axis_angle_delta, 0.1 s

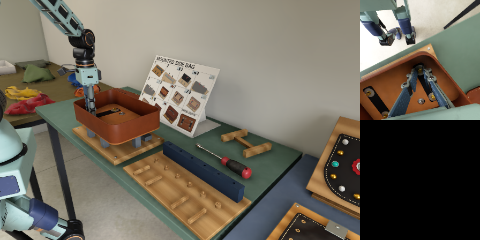R 300 230 102, -2 0 -100, -21 98 0, 20. Base. Camera 276 -727 477, 36 84 -41, 92 -39 2

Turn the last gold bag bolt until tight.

position: -0.1 0.0 0.0; rotation: 0.17 0.05 0.98 0.8
base: 0.0 0.0 0.0
